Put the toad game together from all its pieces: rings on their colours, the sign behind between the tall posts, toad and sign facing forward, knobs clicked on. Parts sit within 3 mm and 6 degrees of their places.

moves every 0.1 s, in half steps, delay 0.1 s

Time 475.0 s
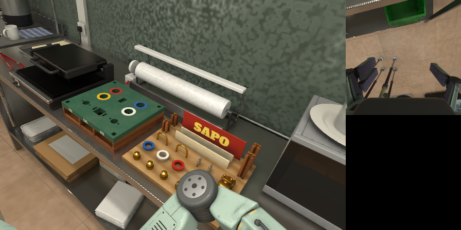C536 R573650255500600500564500423120e525613328

hold
R500494500
R500480500e500482500
R500466500e500464500
R500460500e500458500
R500464500e500462502
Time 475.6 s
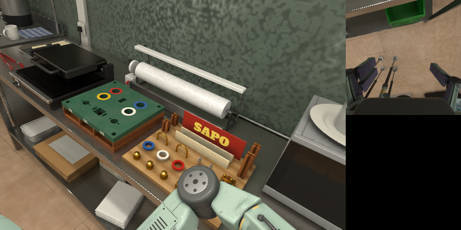C536 R573644255500600500564500423120e525606328

R500478500e500476502
hold
hold
hold
hold
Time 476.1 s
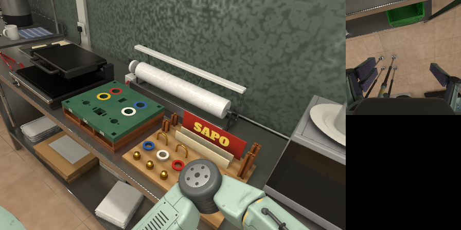C536 R573641255500600500564500423120e525603328

hold
B501500502
B506502510
B514505521
B522508533
B528511544
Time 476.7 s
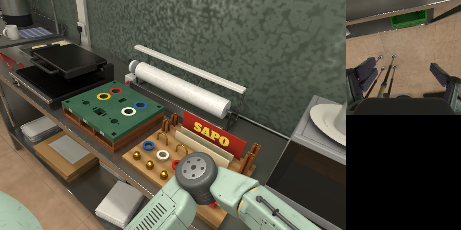C536 R574641269500600501568500427120e522603339

B533513553
B538515560
B543517567
B546519572
B546519572
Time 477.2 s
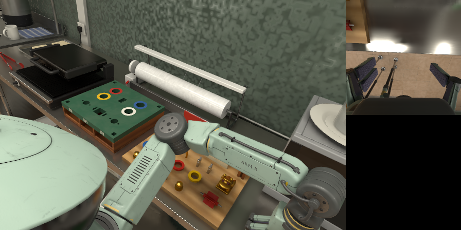C536 R570641331500600500585500448120e505603380

B546520574
B545519573
B543518568
B539516562
B535514556
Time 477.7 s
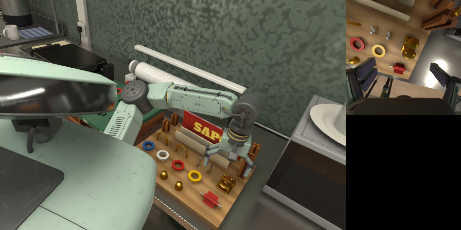C536 R550641389500600500596500472120e473604421

B530512549
B524509537
B517506526
B510503515
hold
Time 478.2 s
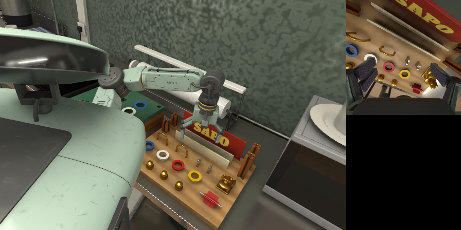C536 R537641412500600500598500482120e454604437

hold
hold
hold
hold
hold
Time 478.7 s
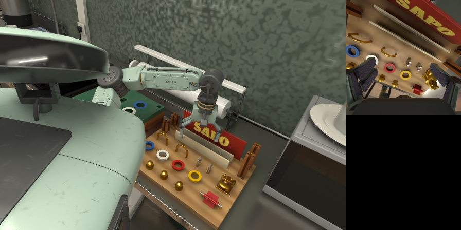C536 R538641411500600500598500482120e454603437

R499504488500502500460
R497508472500506500460
R496514445500512500460
R493520421500520500460
R492532411500526500460
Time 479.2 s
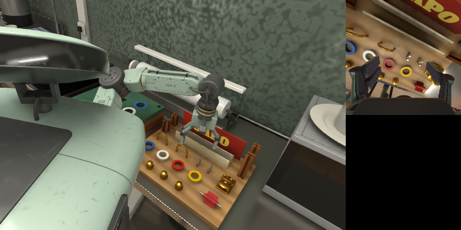C536 R537644400500600501596500473098e457604437

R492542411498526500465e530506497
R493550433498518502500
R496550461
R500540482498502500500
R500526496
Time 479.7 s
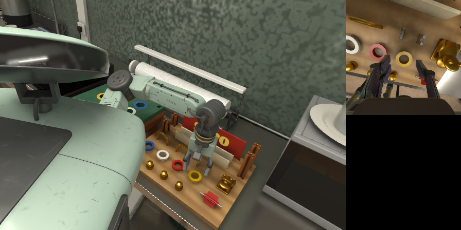C536 R536657385500600500592500460063e463607437

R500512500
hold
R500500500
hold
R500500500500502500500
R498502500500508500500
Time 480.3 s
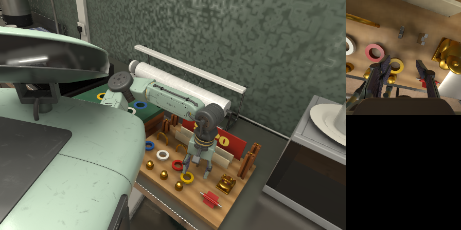C536 R536658385500600500592500460063e463608438

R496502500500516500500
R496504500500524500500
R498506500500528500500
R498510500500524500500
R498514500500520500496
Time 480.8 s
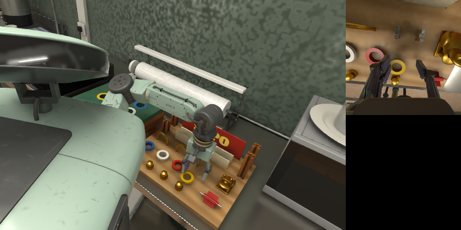C536 R535659385500600500581500442063e463612439

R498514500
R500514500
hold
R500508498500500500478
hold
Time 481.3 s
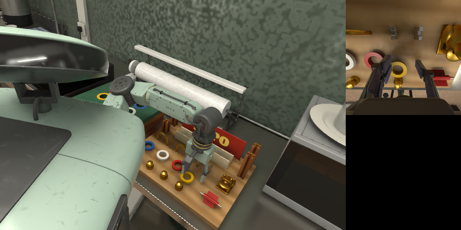C536 R534661385499600500578501438057e464613439

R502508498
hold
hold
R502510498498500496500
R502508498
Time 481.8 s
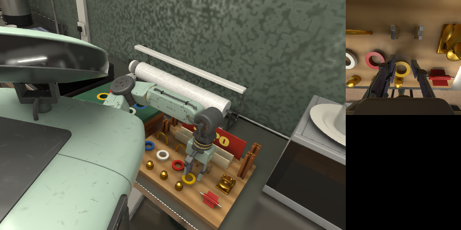C536 R534661385498600501578502438038e464613439

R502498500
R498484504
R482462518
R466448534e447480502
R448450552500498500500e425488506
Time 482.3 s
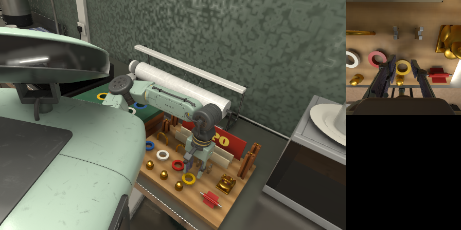C536 R532655388500600500578500438038e458611439

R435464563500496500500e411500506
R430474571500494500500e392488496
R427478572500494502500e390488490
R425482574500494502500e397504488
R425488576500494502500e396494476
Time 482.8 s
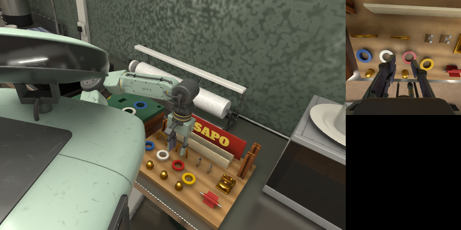C536 R511646408500600500581500442038e430610438

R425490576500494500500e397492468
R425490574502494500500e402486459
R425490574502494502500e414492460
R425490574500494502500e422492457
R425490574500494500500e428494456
